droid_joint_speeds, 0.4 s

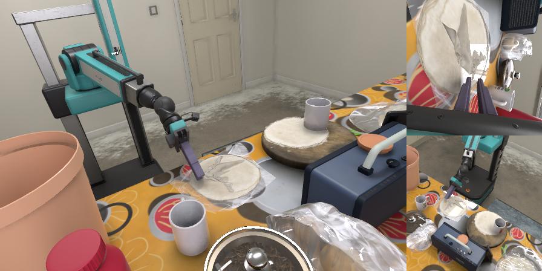R joints -20 76 51 -36 -28 -38, 791 188 783, 82 0 -57, 57 -12 81, 15. Torso joints 552. Camera 1330 -21 1246, -79 35 -50, 47 87 -12

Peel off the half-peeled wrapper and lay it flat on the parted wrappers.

[0.01, 0.00, 0.000, 0.02, 0.01, -0.03, 0.88, 0.000]
